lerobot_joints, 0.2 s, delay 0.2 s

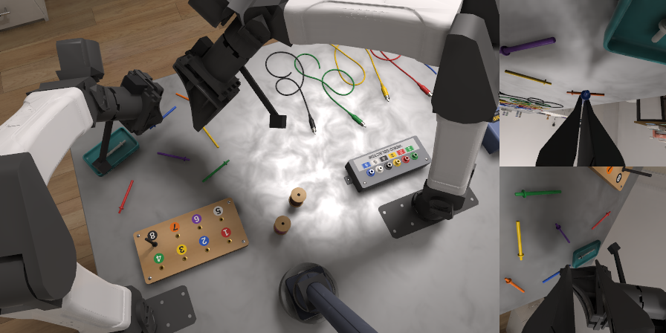R joints 40 24 85 40 54 14, 333 71 126, -6 72 -69, -58 54 61, 30. L joints 12 10 117 24 56 -45, 419 153 44, 27 -63 -73, 91 41 -1, 4. Camera 29 104 667, 34 -14 -93, -36 -93 1
{"right_j1.pos": 40.0, "right_j2.pos": 23.6, "right_j3.pos": 85.5, "right_j4.pos": 39.5, "right_j5.pos": 54.0, "right_j6.pos": 13.9, "right_grip.pos": 40, "left_j1.pos": 12.0, "left_j2.pos": 10.2, "left_j3.pos": 117.1, "left_j4.pos": 24.3, "left_j5.pos": 56.1, "left_j6.pos": -45.0, "left_grip.pos": 5}

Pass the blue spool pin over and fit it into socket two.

{"right_j1.pos": 30.5, "right_j2.pos": 29.3, "right_j3.pos": 78.0, "right_j4.pos": 42.1, "right_j5.pos": 44.6, "right_j6.pos": 21.8, "right_grip.pos": 40, "left_j1.pos": 13.9, "left_j2.pos": 6.2, "left_j3.pos": 117.3, "left_j4.pos": 11.9, "left_j5.pos": 50.9, "left_j6.pos": -30.6, "left_grip.pos": 0}
